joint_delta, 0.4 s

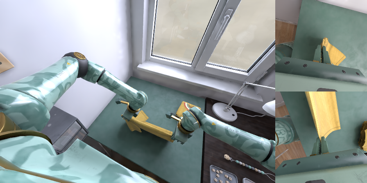R joints 61 24 -91 95 -140 87 -42, 377 -52 149, -7 14 -99, 100 0 -7, 4. L joints 83 32 -123 101 99 -92 15, 373 240 151, -8 36 -93, 100 2 -7, 4. Torso joints 448. Base. Camera 106 34 735, 61 29 -73, 43 -90 0

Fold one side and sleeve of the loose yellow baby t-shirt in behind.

R526576520605526559492496 L554466502557597452566496 B500500500
